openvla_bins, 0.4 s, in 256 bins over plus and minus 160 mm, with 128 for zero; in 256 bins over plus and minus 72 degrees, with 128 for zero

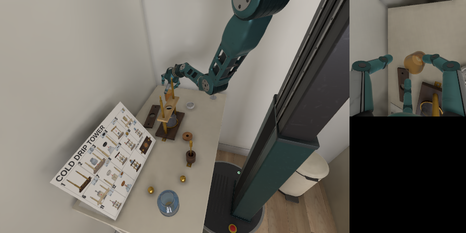R -48 -199 1109, -29 47 83, 66 73 -18, 76, tips 0 -47 152, 40 23 153, -40 23 153. Base. Camera 1474, -7 -71 -70

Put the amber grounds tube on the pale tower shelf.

130 151 149 128 128 128 130 128 128 128 128 128 128 128 128 128 128 128 128
